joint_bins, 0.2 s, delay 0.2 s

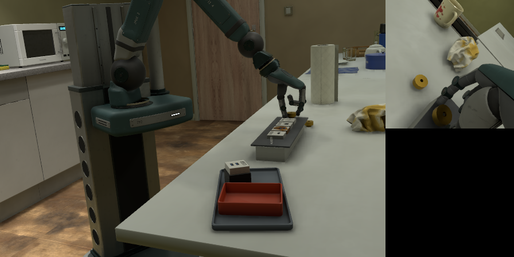R joints -39 18 122 3 0, 451 331 59, 0 0 -100, 78 62 0, 10, tips 0 28 125, 29 64 125, 7 43 71. Torso joints 470. Base. Camera 1216 -565 318, -80 55 -24, 58 81 -8

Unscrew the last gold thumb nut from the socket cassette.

128 128 128 128 128 26 129 134 127 129 122 127 128 128 128 128 128 128 128
